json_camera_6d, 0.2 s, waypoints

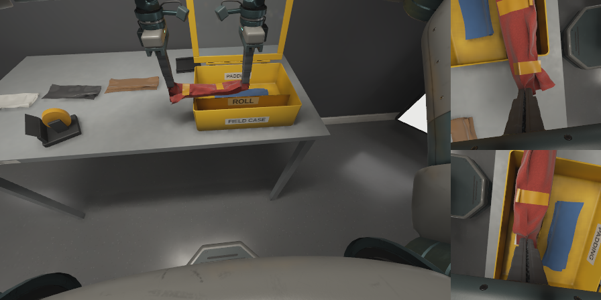R 70 -248 606, 0 58 82, -10 -81 58, 2. L -188 -231 593, 0 58 81, 10 81 -58, 2. Base. Head -6 54. Camera 1385, 0 -58 -82
{"right": {"position": [0.070, -0.248, 0.606], "rotation": [-0.995, 0.082, -0.062, -0.103, -0.811, 0.576], "gripper": 0.002}, "left": {"position": [-0.188, -0.231, 0.593], "rotation": [0.995, -0.085, 0.057, 0.102, 0.810, -0.578], "gripper": 0.002}, "base": [0.000, 0.000, 0.000], "head": [-0.099, 0.949]}

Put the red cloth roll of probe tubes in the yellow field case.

{"right": {"position": [0.071, -0.248, 0.605], "rotation": [-0.995, 0.082, -0.062, -0.103, -0.811, 0.576], "gripper": 0.000}, "left": {"position": [-0.188, -0.231, 0.593], "rotation": [0.995, -0.084, 0.058, 0.102, 0.811, -0.576], "gripper": 0.000}, "base": [0.000, -0.004, 0.000], "head": [-0.099, 0.949]}
